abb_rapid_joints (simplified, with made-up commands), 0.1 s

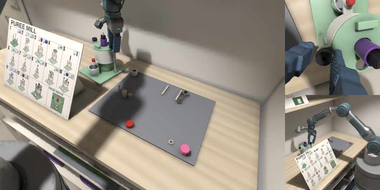R joints -14 43 78 9 51 38, 685 192 161, 9 14 -99, 48 86 17, 31. Torso joints 234. Base. Camera 113 -322 546, 64 36 -68, 54 -84 6
MoveAbsJ [-13.9,43.1,78.4,8.7,51.5,38.0], v10, fine, tool0;
g_MoveTo 30.6;
Set_torso [234.2];
Set_base [0.0,0.0,0.0];

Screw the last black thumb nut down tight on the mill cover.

MoveAbsJ [-13.2,44.8,75.1,11.2,57.7,6.5], v150, fine, tool0;
Set_base [0.1,0.0,0.0];
